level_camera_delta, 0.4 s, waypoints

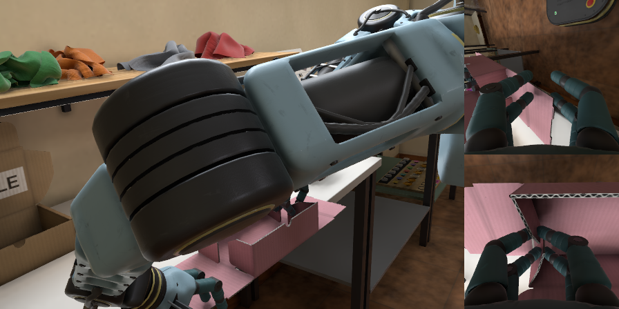R 96 384 821, -10 99 10, -67 1 -75, 0, tips 18 -13 129, 19 0 128, -19 7 130, -19 -7 131. L -64 421 530, 47 71 53, -47 71 -53, 24, tips 18 20 131, 19 -20 131, -19 -20 131, -19 20 131. Base. Camera 428, -2 30 96, 100 5 0

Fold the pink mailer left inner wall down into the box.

R501507501500500500501t500520490i500473479m500467475r500536473 L513438516500500500501t500501500i500500500m500500500r500499500 B500500500
